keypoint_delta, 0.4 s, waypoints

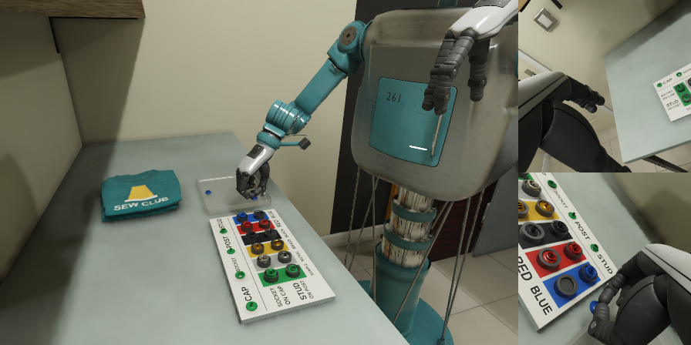R -16 386 708, -2 100 -2, -78 -3 -63, 0, tips 17 37 107, 19 52 108, 7 44 69. L 272 80 435, 0 100 0, 83 0 56, 96, tips 15 12 123, 21 -106 124, 4 -106 125. Base. Camera 429, 0 41 91, 100 0 0

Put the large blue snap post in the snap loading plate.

R514511460499499501501499500t501502498i500497499m500500500 L500500500500500500500500500 B500500500
